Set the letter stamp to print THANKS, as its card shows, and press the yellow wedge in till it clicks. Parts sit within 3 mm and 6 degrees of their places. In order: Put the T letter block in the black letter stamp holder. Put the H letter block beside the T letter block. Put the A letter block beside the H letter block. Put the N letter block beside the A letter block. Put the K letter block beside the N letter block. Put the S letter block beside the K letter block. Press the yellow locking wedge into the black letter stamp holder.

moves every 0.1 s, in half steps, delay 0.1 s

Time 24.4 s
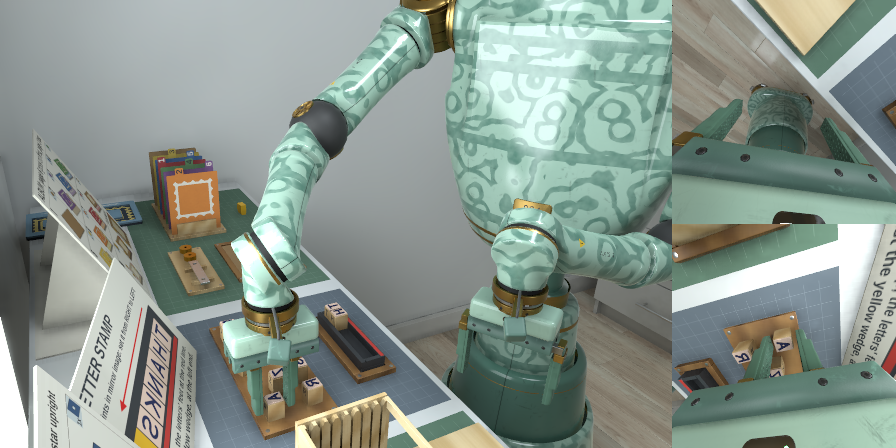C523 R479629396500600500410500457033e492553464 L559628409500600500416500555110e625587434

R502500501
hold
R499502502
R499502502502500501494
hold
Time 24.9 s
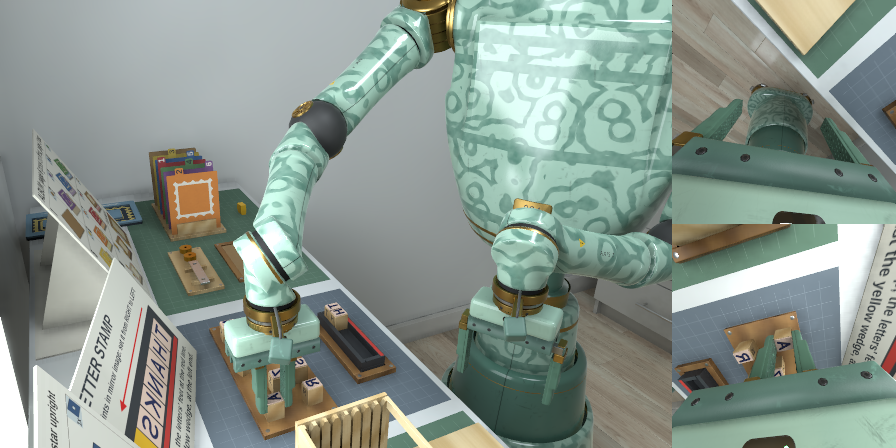C523 R479629396500600499410500457023e492553465 L559628409500600500416500555110e625587434

R499502502500500500500
hold
hold
R499488502
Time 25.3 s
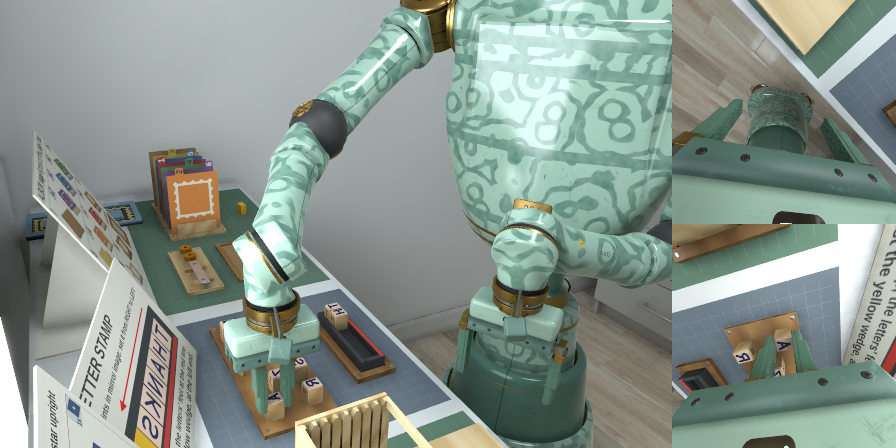C523 R479629396500600500410500457023e492553465 L559628409500600500416500555110e625587434

R499472502
R500458500
R505452503
R514458523501500498500
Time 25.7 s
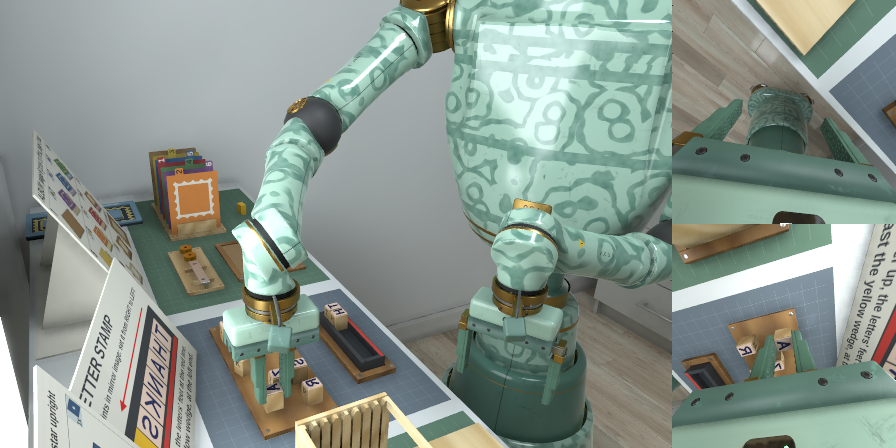C523 R479623397499600499410499457023e488551467 L559629409500600500416500555110e625587434

R525468547501498498500
R539484577
R551496599
R557500608504498498500
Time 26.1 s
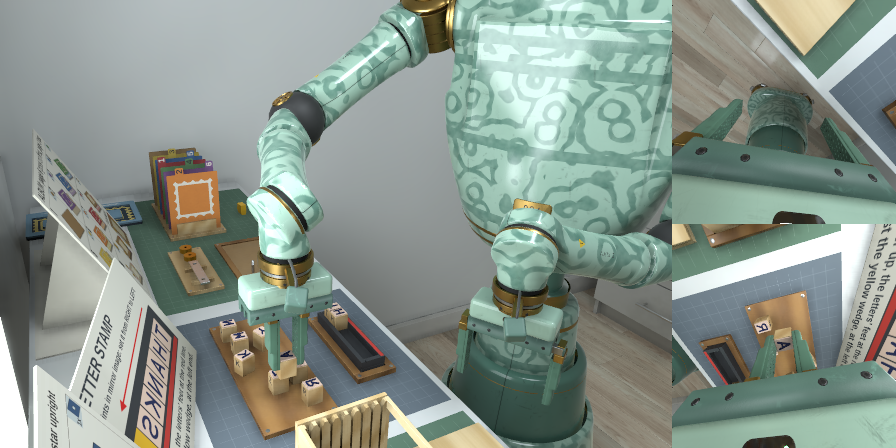C523 R485617408499600499410498456023e479552483 L559629409500600500416500555110e625587434

R557502608
R556502609
R554502605502498497500
R545506586
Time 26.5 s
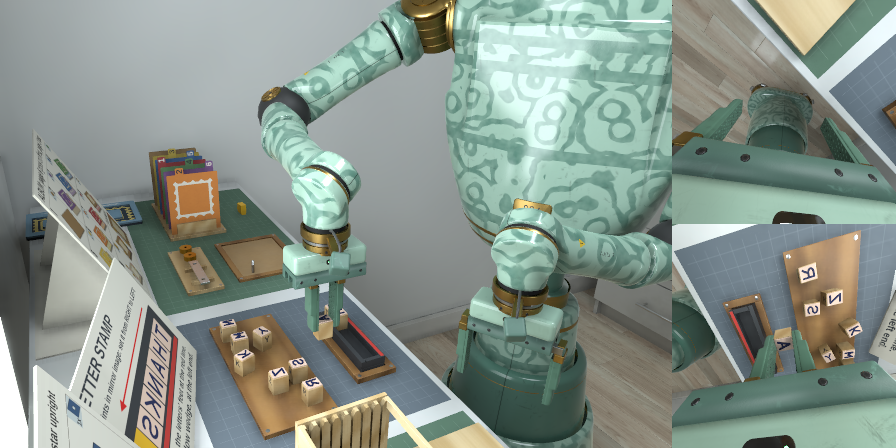C523 R497617431499600499411498455023e474552501 L559629409500600500416500555110e625587434

R532512561
R517510532
hold
hold
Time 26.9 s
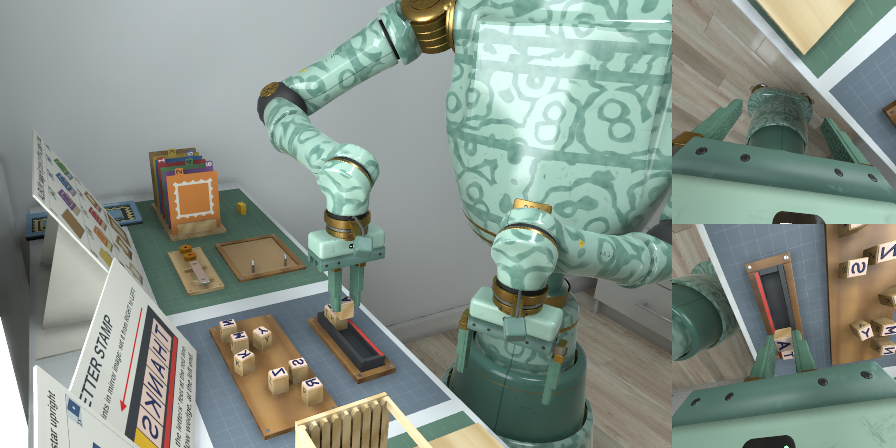C523 R503618442500600500411500454023e474552507 L559628409500600500416500555110e625587434

R502500501
R502502501
R499516502
R499532502
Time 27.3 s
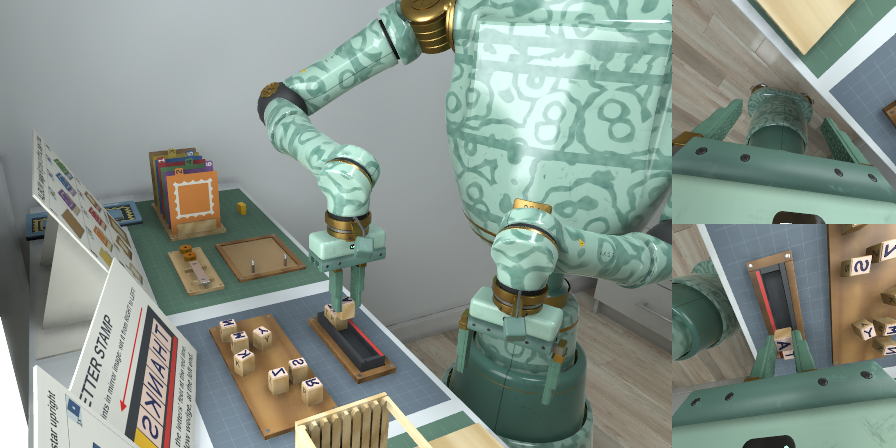C523 R503620442500600500411500454023e474553507 L559628409500600500416500555110e625587434

R499536502
R502532501
R501522503
R499512502500500500510
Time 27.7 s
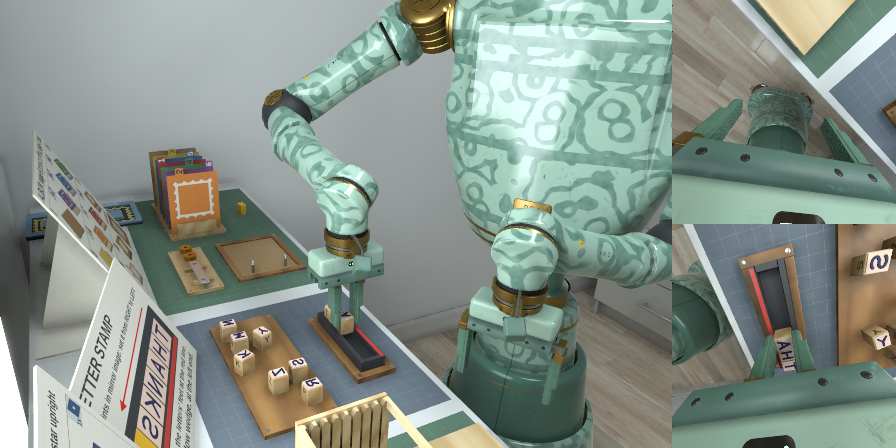C523 R503627442500600500411500454023e476556507 L559629409500600500416500555110e625587434

R499504502
hold
hold
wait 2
R500480500
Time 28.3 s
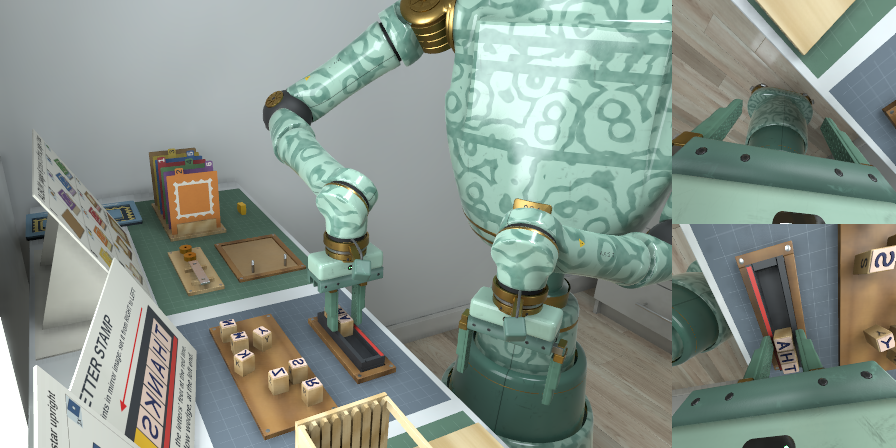C523 R502628442500600500411500454033e476556508 L559629409500600500416500555110e625587434

R497462501
R477464499
R453474496500502500500
R425486495500504500500
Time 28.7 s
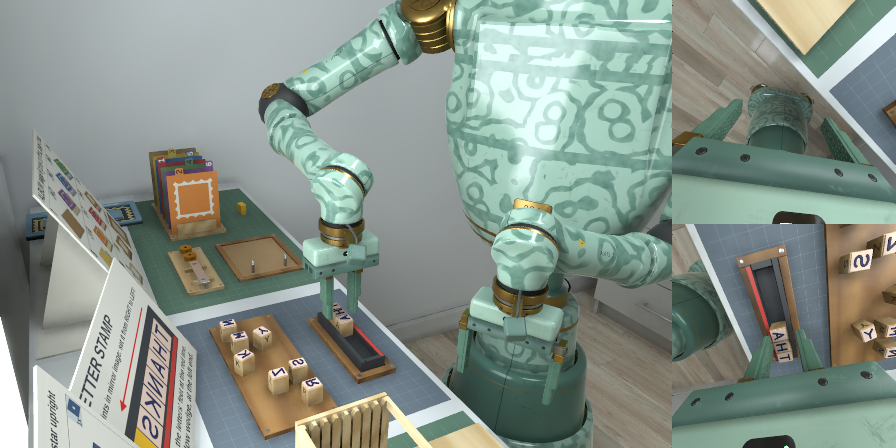C523 R497621442500600500411500455033e473552509 L559628409500600500416500555110e625587434

R406496492500504500500
R394498492
R393498493499504502500
R393498493499504502500
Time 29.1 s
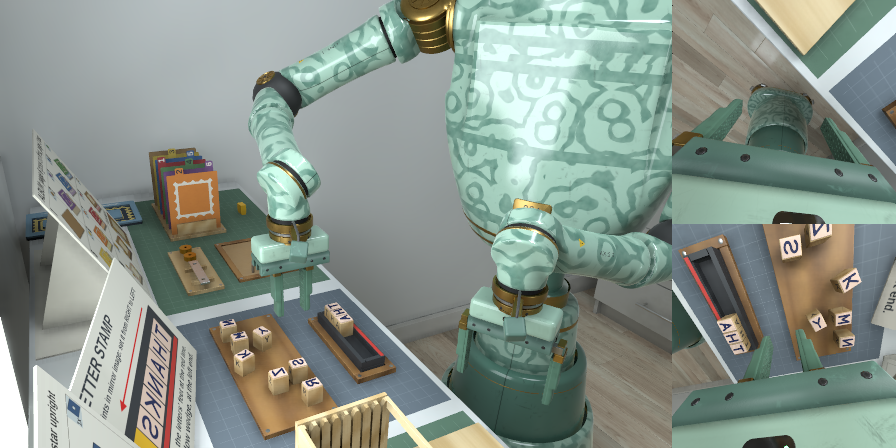C523 R475620441500600500410500457033e471547511 L559628409500600500416500555110e625587434

R397500491499504502500
R416506494
R441510496499502502500
R468508498
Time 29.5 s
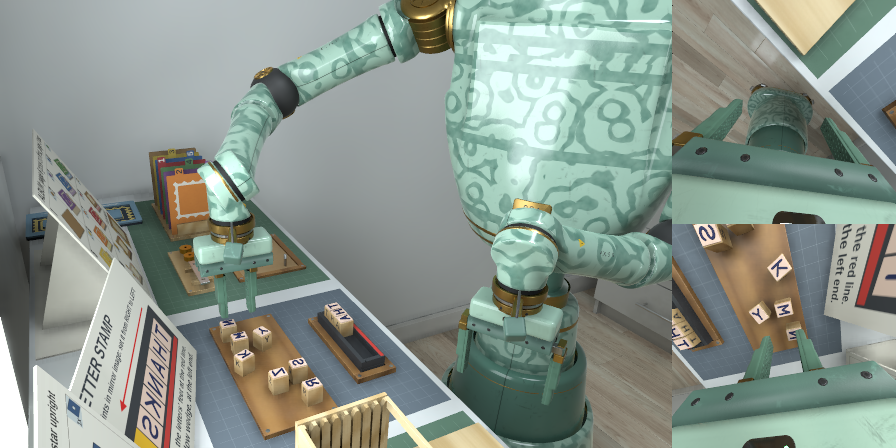C523 R457621440501600500409501459033e471547508 L559629409500600500416500555110e625587434

hold
hold
hold
R503514499
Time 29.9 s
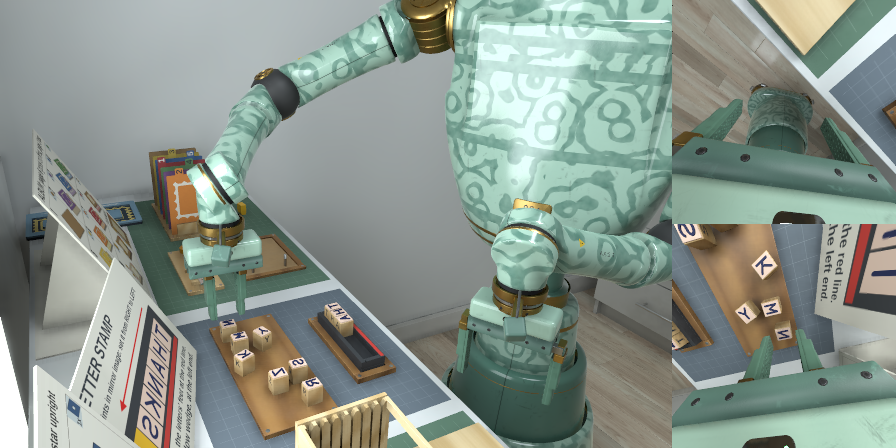C523 R456622440500600500409500459033e471547508 L559629409500600500416500555110e625587434

R503530499500502500500
R502534501
R500528500
R502516501
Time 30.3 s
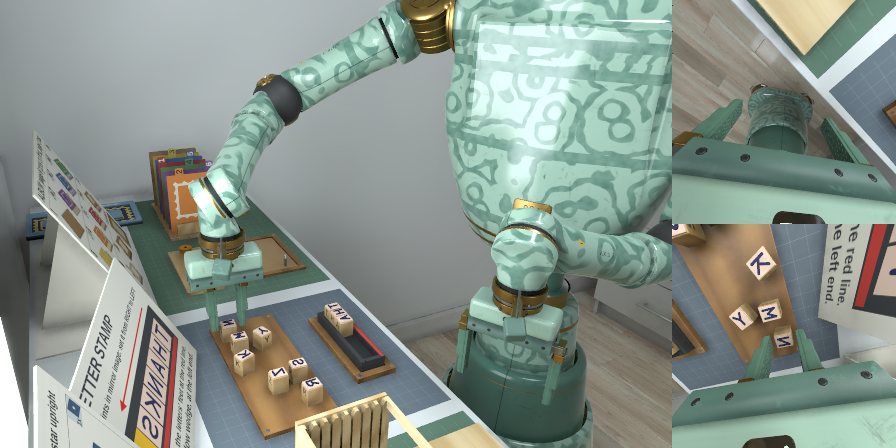C523 R456628440500600500408500460033e472550506 L559628409500600500416500555110e625587434

hold
hold
R500498500500500500486
hold
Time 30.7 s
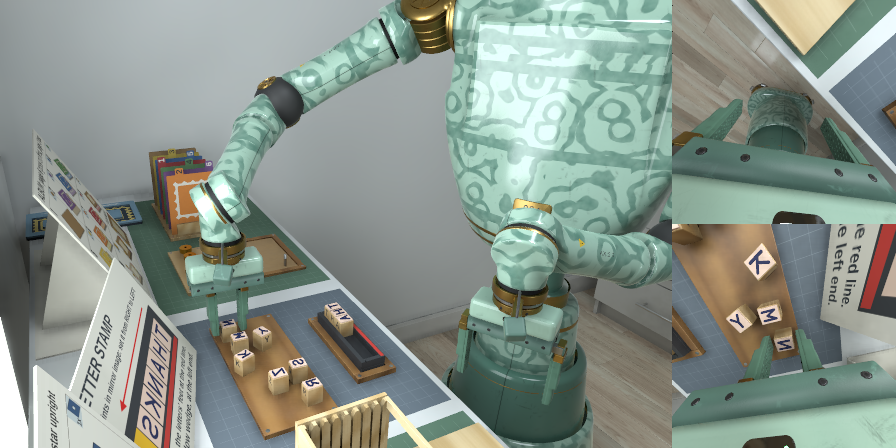C523 R456629440500600500408500460031e473550506 L559628409500600500416500555110e625587434

R500500500
hold
R500500500
R500500500500500500494
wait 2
R500486500
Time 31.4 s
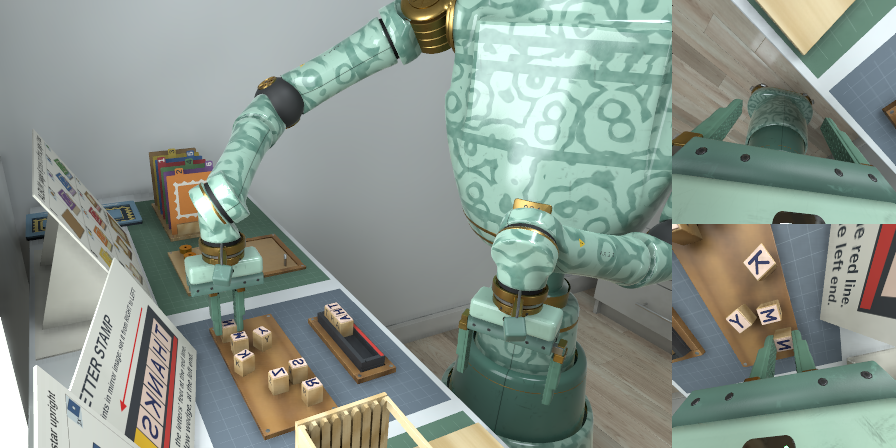C523 R456629440500600500408500460023e473550506 L559628409500600500416500555110e625587434

R500472500
R502460501
R507454500
R524458499
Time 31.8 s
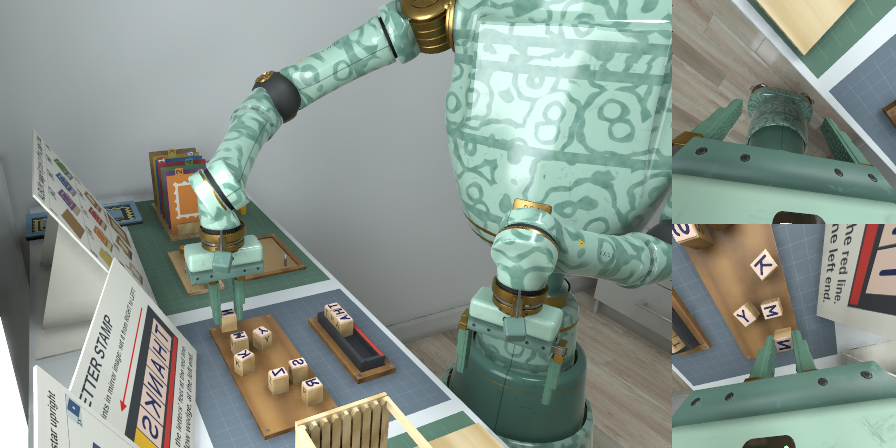C523 R456621440500600500408500460023e471547508 L559629409500600500416500555110e625587434

R550468499500498500500
R579482498500496500500
R604494497501496498500
R615500498502496497500
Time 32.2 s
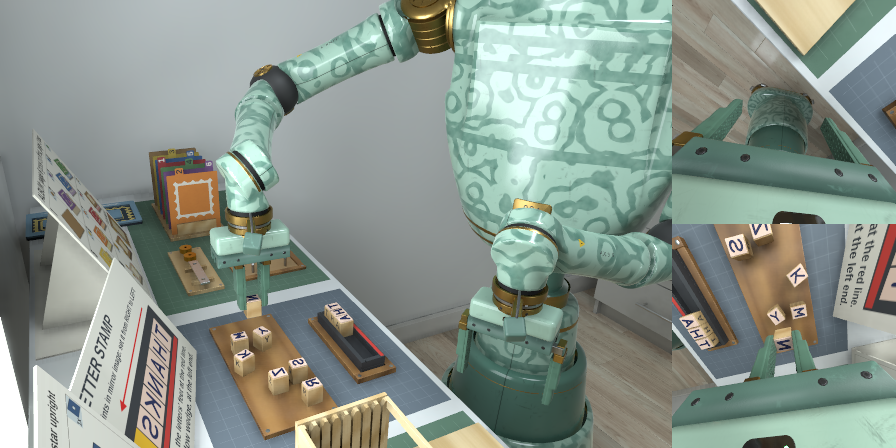C523 R472617439499600499409499458023e470546510 L559629409500600500416500555110e625587434

R615500498501496498500
R614500497501496498500
R611502497501496498500
R589506498501496498500
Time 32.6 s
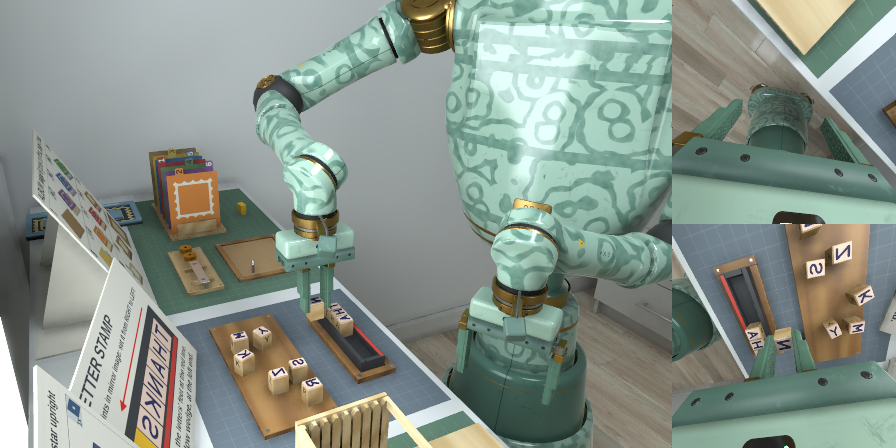C523 R496617438500600500410500456023e473551505 L559628409500600500416500555110e625587434

R563510498
R533506500
R512502500
R502500501
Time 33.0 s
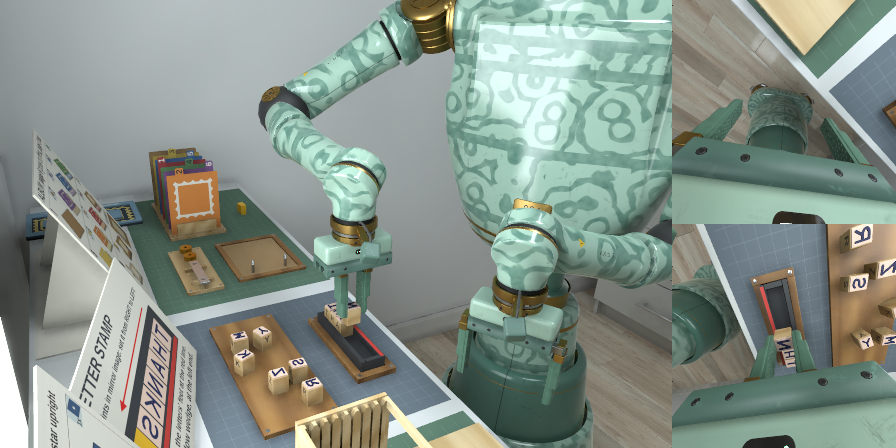C523 R505618437500600500411500455023e475553502 L559628409500600500416500555110e625587434

hold
R500502500
R499516502
R498532503
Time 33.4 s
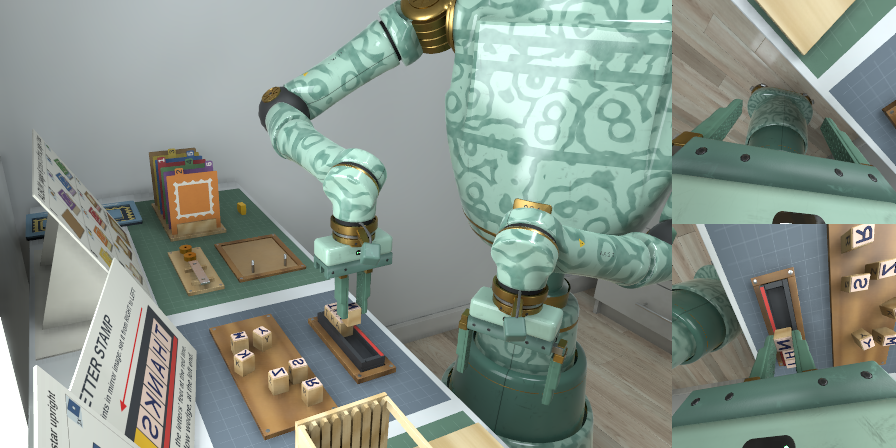C523 R505620437500600500411500455023e475554502 L559628409500600500416500555110e625587434

R499536502
R500530500
R500522500499500502500
R499514502499500502510
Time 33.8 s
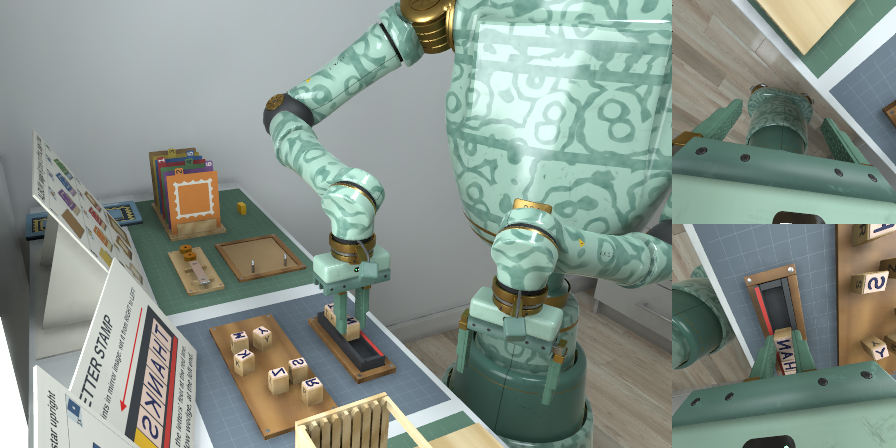C523 R505627438500600500411500455023e477557503 L559629409500600500416500555110e625587434

hold
R499500502
hold
hold
hold
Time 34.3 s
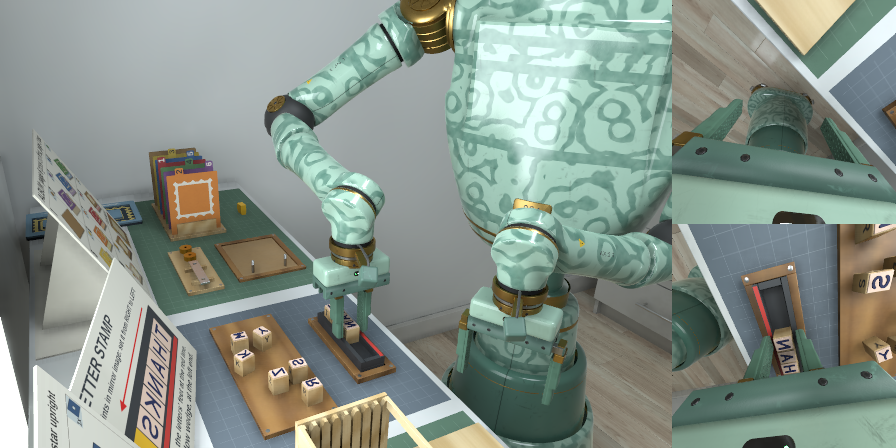C523 R505628438500600500411500455033e477557503 L559629409500600500416500555110e625587434

R500478500
R500460500500502500500
R490462496500520500500
R479474489500546500500
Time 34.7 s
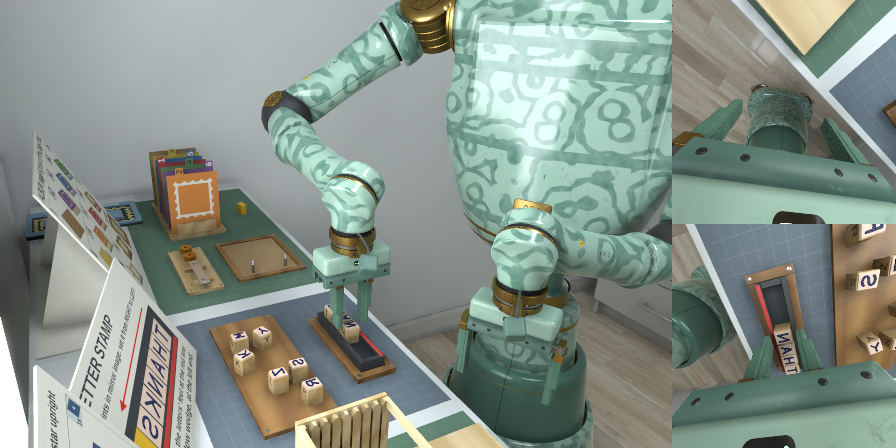C523 R504622437500600500408499460033e476555503 L559628409500600500416500555110e625587434

R464486482503574499500
R453494477503594499500
R450498475500602500500
R450500475500604500500
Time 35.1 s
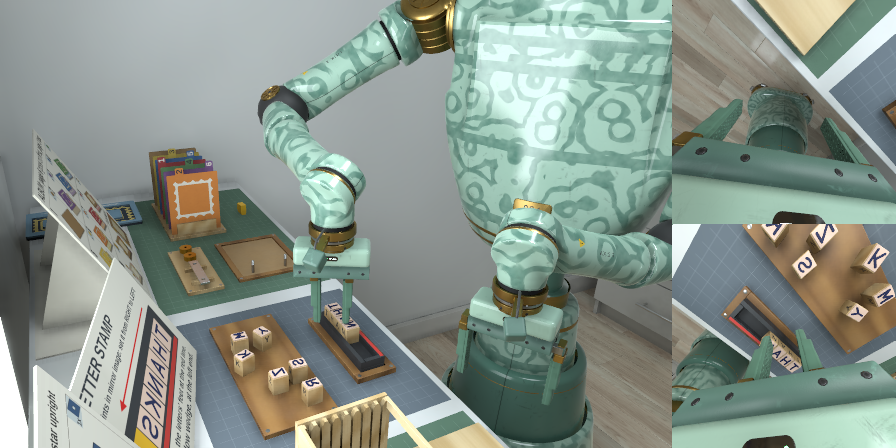C523 R494620433500600500403500524033e475553502 L559629409500600500416500555110e625587434

R448500474500604500500
R450498475500604500500
R450498475500604500500
R448500477502602501500
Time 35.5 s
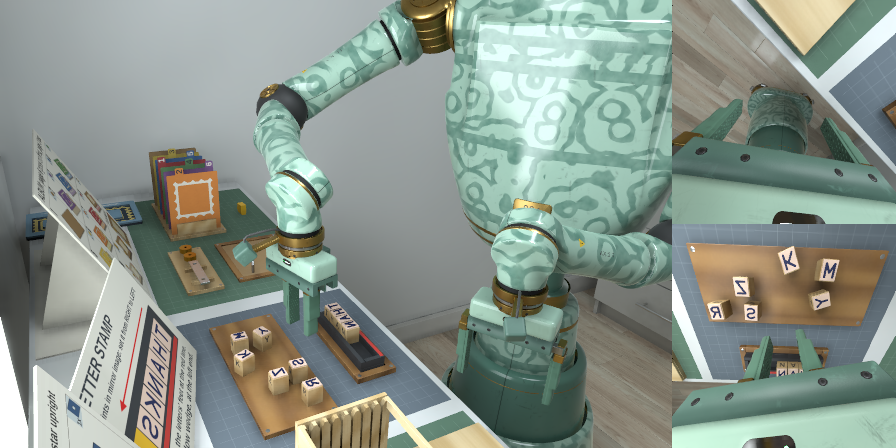C523 R483620428501600500449500586033e474552498 L559628409500600500416500555110e625587434

R448498477501604503500
R450498475499604502500
R450498475500604500500
R450500475500600500500
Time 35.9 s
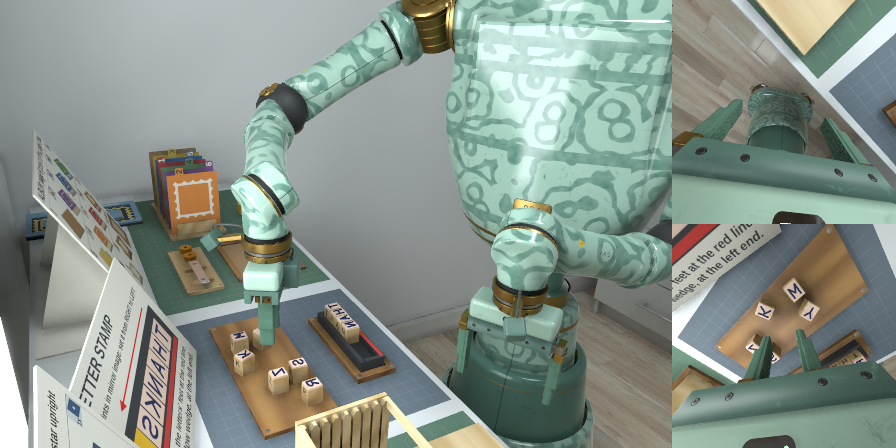C523 R472620423500600501525499597033e475551493 L559628409500600500416500555110e625587434

R459506479499582502500
R471510486499558502500
R485506493499530502500
hold
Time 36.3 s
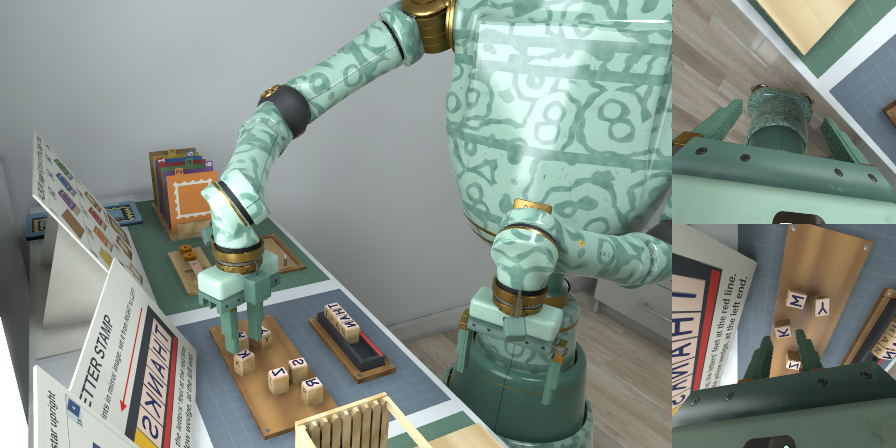C523 R465622420500600500566500575033e476551489 L559629409500600500416500555110e625587434

hold
R502500501500500500500
hold
R502502501
R501514503
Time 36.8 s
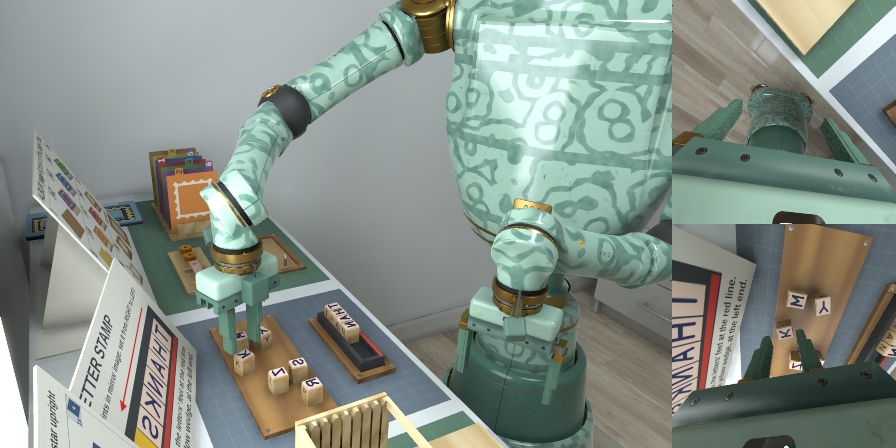C523 R465622420500600500566500575033e476551489 L559629409500600500416500555110e625587434

R501528503
R501532503
R499528502
R499516502
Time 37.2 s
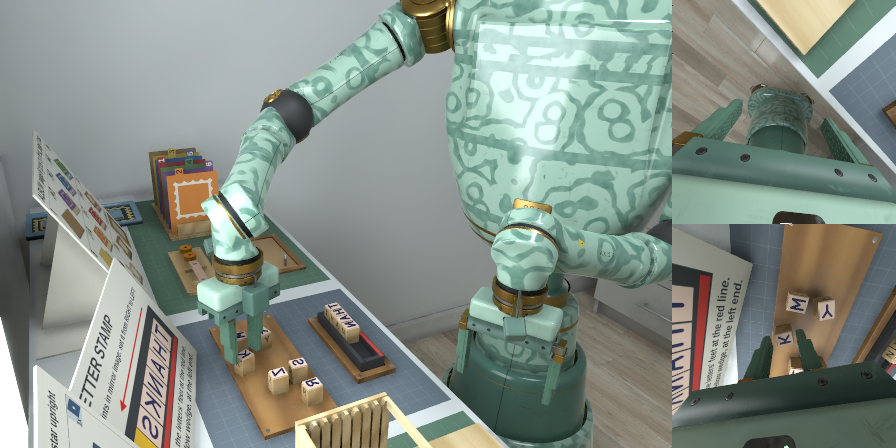C523 R465627420500600500566500575033e478554488 L559629409500600500416500555110e625587434

hold
hold
R502500501499500502486
hold
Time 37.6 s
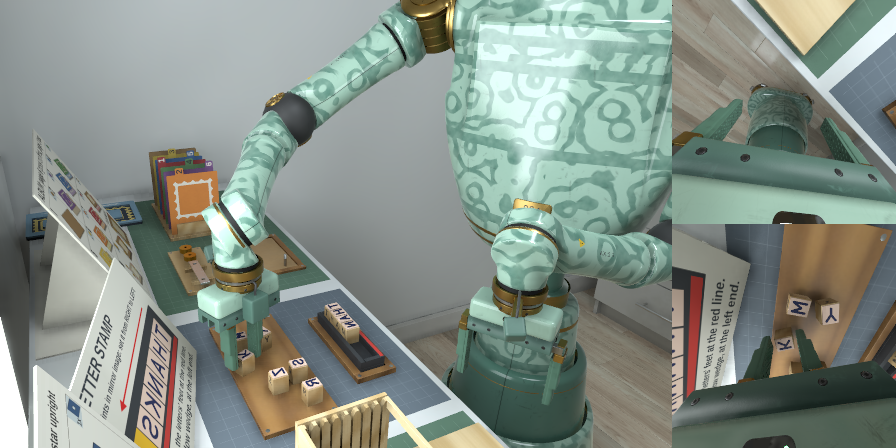C523 R465629420500600500566500575031e478554489 L559628409500600500416500555110e625587434

R500500500500500500500
hold
R500500500500500500494
hold
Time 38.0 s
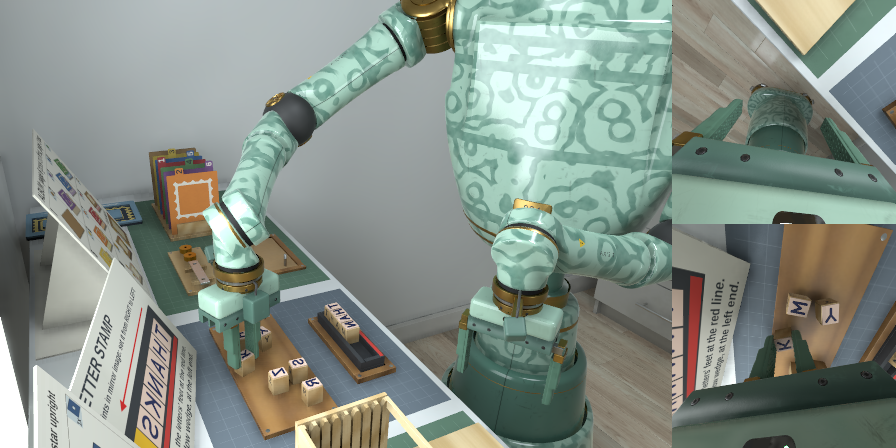C523 R465629420500600500566500575023e478554488 L559629409500600500416500555110e625587434

hold
R500486500
R500472500
R502460501
R503454502501496498500
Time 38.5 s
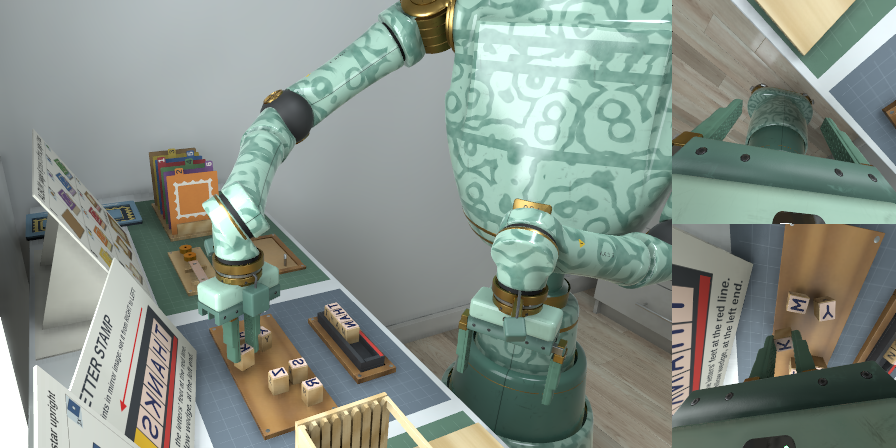C523 R465624420499600500566501575023e477552490 L559629409500600500416500555110e625587434

R514458504501478498500
R523468508500456500500
R539482513500428500500
R550494518502406501500
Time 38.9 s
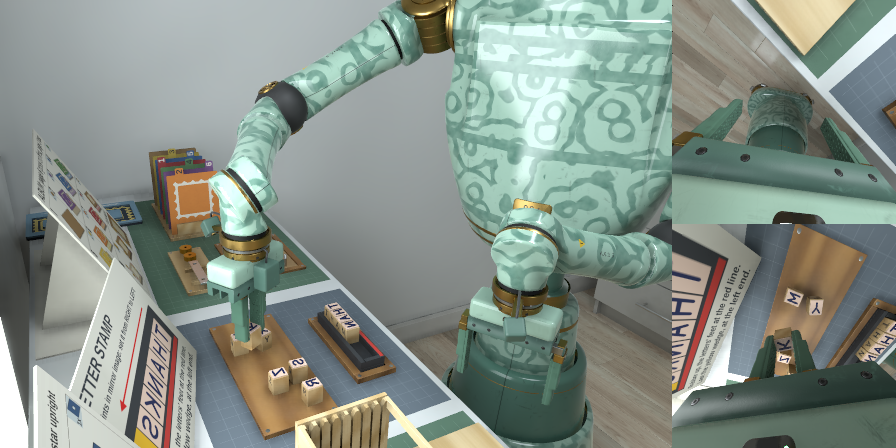C523 R470617422500600500538501592023e474550493 L559629409500600500416500555110e625587434

R556500519500398500500
R556500519501398498500
R555500518501396498500
R555500518500396500500
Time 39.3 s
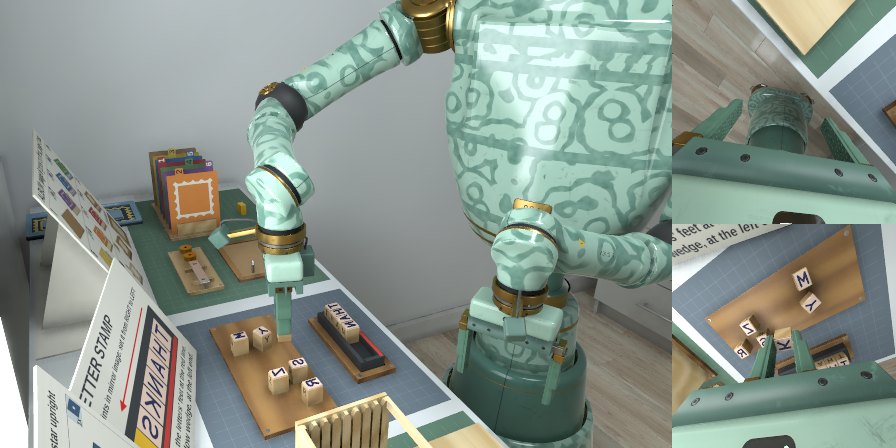C523 R482617425500600500462500592023e474551496 L559629409500600500416500555110e625587434

R558500518500396500500
R558500518500396500500
R555500518500396500500
R555500518500398500500
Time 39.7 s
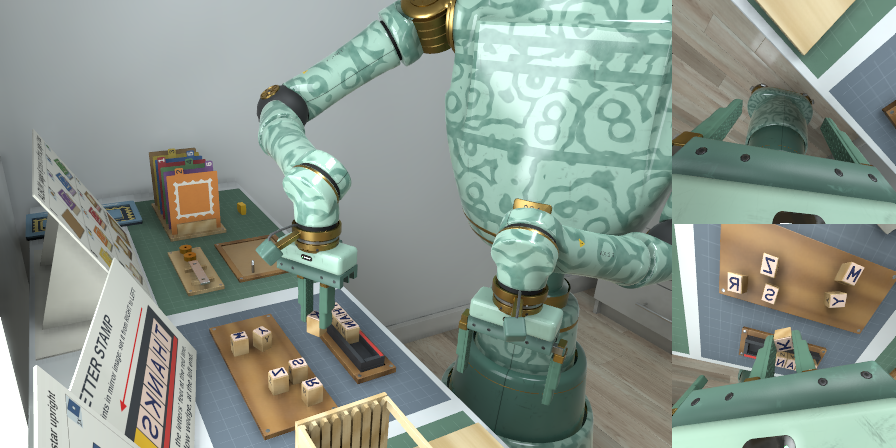C523 R494617429499600500407499538023e475553498 L559629409500600500416500555110e625587434

R555500518501398498500
R555500518501400498500
R544504516500418500500
R531510510500440500500
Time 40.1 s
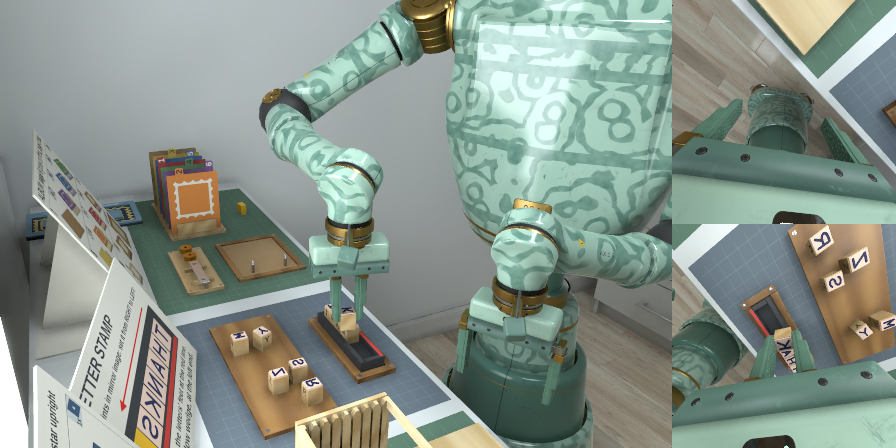C523 R505617432500600500405500468023e476554498 L559629409500600500416500555110e625587434

R516508505500468500500
hold
hold
hold
R500514500
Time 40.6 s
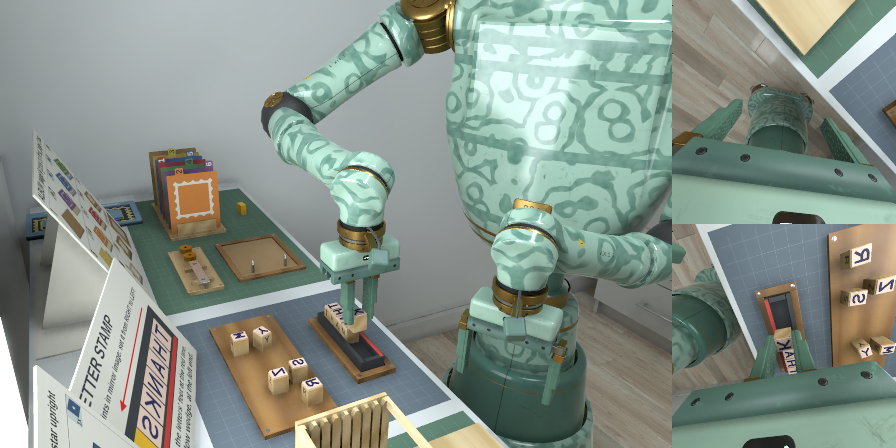C523 R507619433500600500411500455023e477555498 L559628409500600500416500555110e625587434

R500530500
R500536500498500499500
R500530500
R499522502
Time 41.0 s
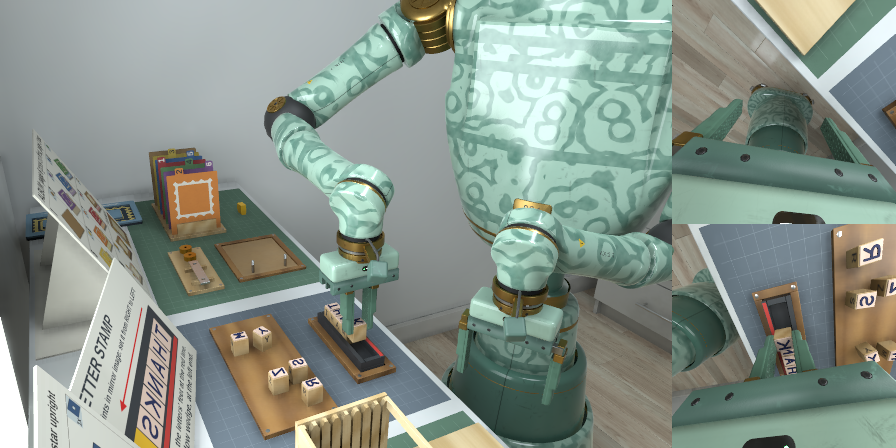C523 R507625433500600500411500455023e479558498 L559629409500600500416500555110e625587434

R500514504500500500510
hold
hold
hold
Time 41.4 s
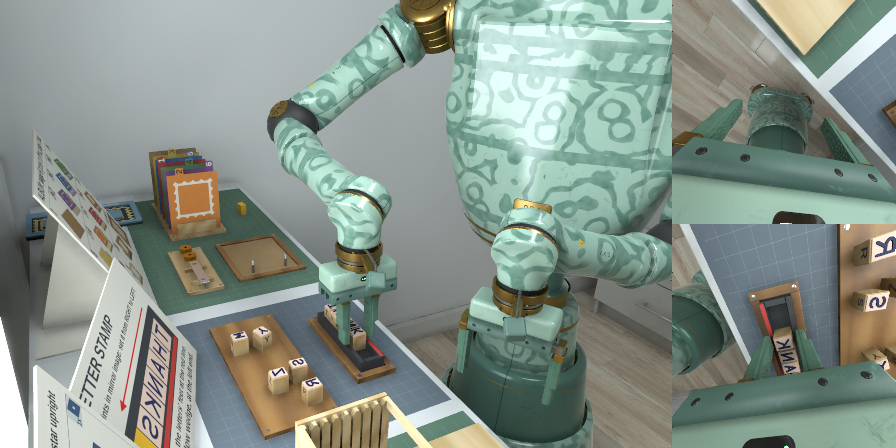C523 R507627433500600500411500455033e479559499 L559628409500600500416500555110e625587434

hold
R500480500
R497464498
R477464483500502500500
R455474467500504500500
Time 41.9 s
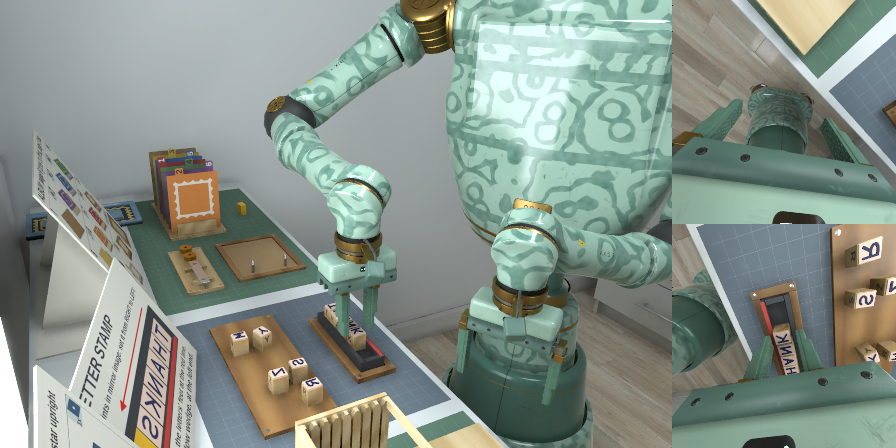C523 R505622432500600500410500455033e477556498 L559628409500600500416500555110e625587434

R427486447500506500500
R409496435500506500500
R417506440499506502500
R440512457499504502500
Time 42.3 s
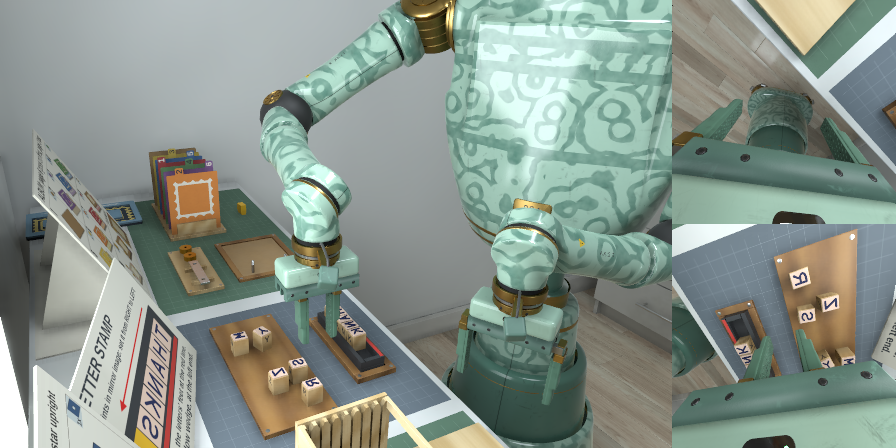C523 R488621420501600500409501459033e477553490 L559629409500600500416500555110e625587434

R469508478499502502500
R490502494
hold
hold
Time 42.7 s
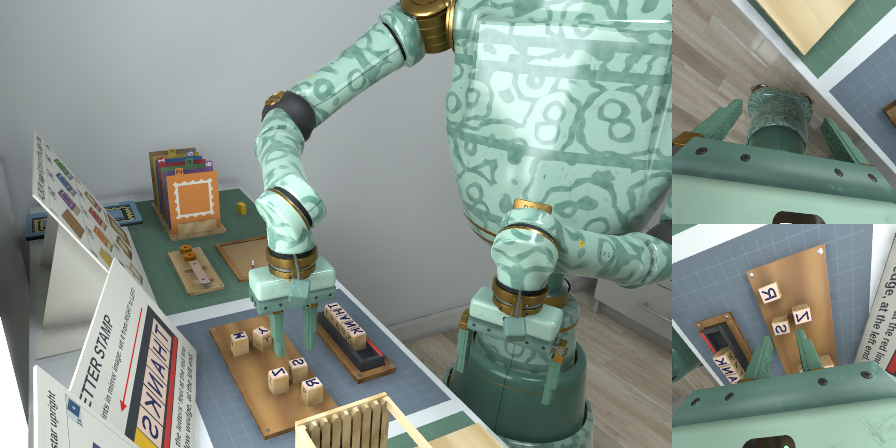C523 R484622417500600500408500460033e478553488 L559628409500600500416500555110e625587434

R502508504
R503516507500502500500
R502522504
R502526501
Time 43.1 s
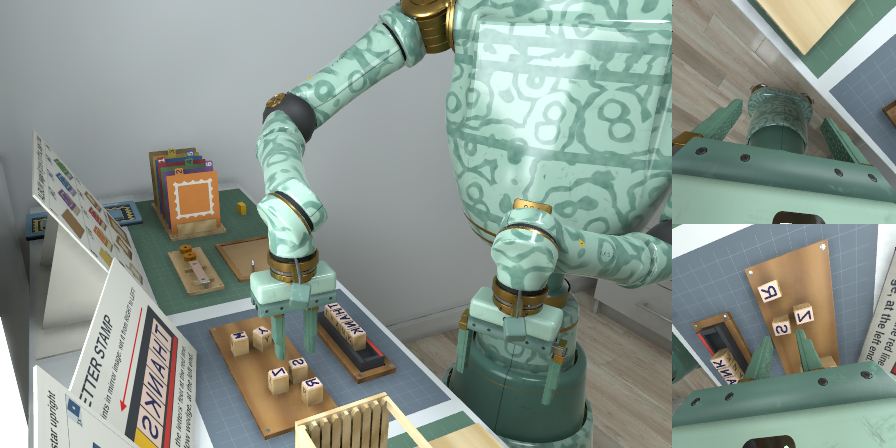C523 R484625418500600500408500461033e479555489 L559628409500600500416500555110e625587434

R500524500
R500518500
hold
hold
